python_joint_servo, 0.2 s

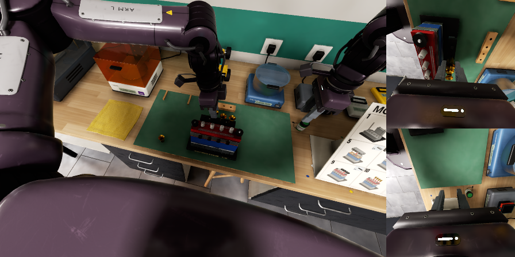R joints 131 44 -131 103 -74 25 -128, 490 -260 956, 0 0 -100, 100 0 0, 30. L joints 106 28 -103 104 -68 15 78, 460 24 914, 0 -23 -97, 100 -1 0, 21. Torso joints 659. Base. Camera 122 16 1354, 50 13 -86, 24 -97 0
right.servo_j([2.285, 0.769, -2.287, 1.790, -1.285, 0.437, -2.237])
right.gripper.move(0.030)
left.servo_j([1.843, 0.494, -1.799, 1.811, -1.183, 0.258, 1.353])
left.gripper.move(0.021)
torso.move(0.659)
base.move(0.000, 0.000, 0.000)

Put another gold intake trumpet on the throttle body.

left.servo_j([1.838, 0.494, -1.803, 1.807, -1.179, 0.254, 1.349])
left.gripper.move(0.000)
